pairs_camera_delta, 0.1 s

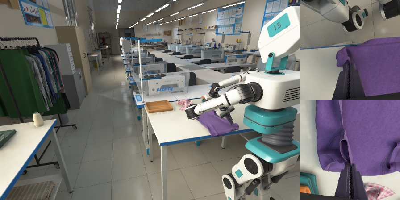R 546 77 1549, -3 72 70, -98 12 -16, 4. L 664 189 1332, 53 74 40, -82 57 4, 3. Base. Camera 743, -5 -93 -37

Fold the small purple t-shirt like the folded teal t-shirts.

R: position x=-6 y=+25 z=+9 rotation rx=+0.1 ry=-0.2 rz=+0.1 grip=+2 | L: position x=-3 y=+10 z=+3 rotation rx=+0.8 ry=+1.1 rz=-2.8 grip=+2
